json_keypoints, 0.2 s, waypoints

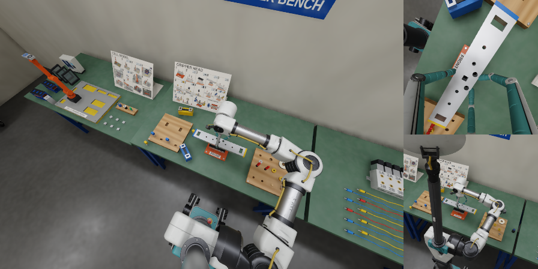R 531 88 135, 0 0 -100, 100 1 0, 52, tips 0 -47 199, 17 15 198, -22 15 198. Base. Camera 116 23 972, 43 19 -88, 41 -91 0
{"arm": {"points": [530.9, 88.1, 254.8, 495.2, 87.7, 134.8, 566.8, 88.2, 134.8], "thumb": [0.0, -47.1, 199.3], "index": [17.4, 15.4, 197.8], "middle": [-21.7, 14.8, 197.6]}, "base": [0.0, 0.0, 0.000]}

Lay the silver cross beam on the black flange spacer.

{"arm": {"points": [532.6, 88.3, 256.8, 504.2, 87.8, 136.8, 560.9, 88.7, 136.8], "thumb": [0.0, -9.7, 191.3], "index": [12.5, -12.2, 191.4], "middle": [-17.3, -9.2, 192.5]}, "base": [0.1, 0.1, 0.000]}
